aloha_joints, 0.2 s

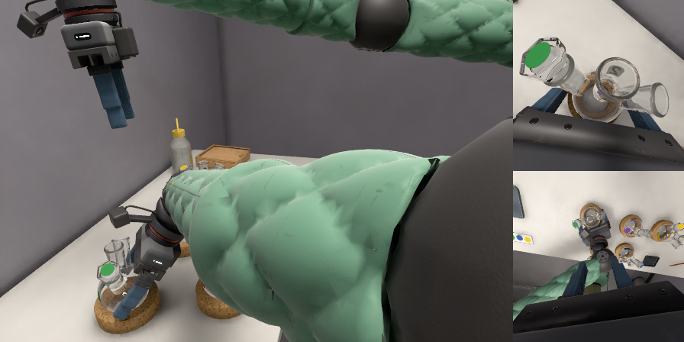R joints 98 -3 -83 41 92 -105 20, 977 138 357, -10 -3 -99, 42 -91 -1, 43. L joints 91 26 -113 79 53 -70 -79, 1014 176 52, 53 35 -77, 54 -84 0, 101. Torso joints 660. Camera 664 521 463, 25 -88 -41, -96 -26 -3
[1.591, 0.447, -1.966, 1.374, 0.918, -1.228, -1.387, 0.92, 1.707, -0.056, -1.440, 0.709, 1.608, -1.834, 0.350, 0.39, 0.660]

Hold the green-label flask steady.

[1.589, 0.446, -1.966, 1.372, 0.916, -1.226, -1.386, 0.92, 1.707, -0.057, -1.440, 0.707, 1.608, -1.834, 0.349, 0.39, 0.660]
